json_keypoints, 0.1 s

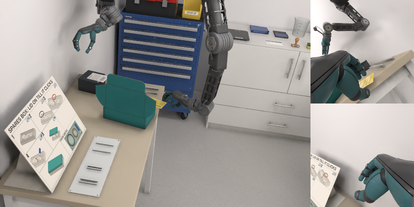R 409 -156 329, 53 14 -84, 59 -77 25, 26, tips 15 27 125, 21 67 125, 4 67 125, -13 68 121. L 117 177 17, 2 -73 -68, -2 68 -73, 31, tips 14 -24 125, 24 -70 125, 6 -69 125, -10 -40 66. Base. Camera 1651 838 1017, -77 -37 -52, -48 87 9
{"right": {"points": [345.0, -172.8, 429.5, 395.1, -138.9, 323.3, 422.1, -174.0, 334.7], "thumb": [15.3, 26.6, 124.7], "index": [20.8, 67.2, 125.5], "middle": [3.7, 67.4, 125.4], "ring": [-12.5, 67.7, 121.5]}, "left": {"points": [114.6, 264.9, 98.4, 116.1, 194.5, -2.1, 117.0, 159.6, 35.4], "thumb": [14.5, -23.5, 124.5], "index": [23.7, -70.2, 125.4], "middle": [6.3, -69.3, 124.8], "ring": [-10.0, -40.0, 66.3]}, "base": [0.0, 0.0, 0.000]}

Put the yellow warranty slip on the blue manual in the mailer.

{"right": {"points": [345.0, -172.9, 429.2, 395.0, -139.0, 323.0, 422.1, -174.3, 334.5], "thumb": [15.2, 26.7, 124.7], "index": [21.1, 67.0, 125.5], "middle": [4.2, 67.4, 125.5], "ring": [-12.5, 67.3, 121.5]}, "left": {"points": [114.9, 259.7, 88.5, 116.7, 187.5, -10.0, 117.5, 156.5, 23.3], "thumb": [15.5, -29.5, 123.5], "index": [23.7, -67.2, 125.4], "middle": [6.3, -68.3, 124.8], "ring": [-10.0, -40.0, 65.3]}}
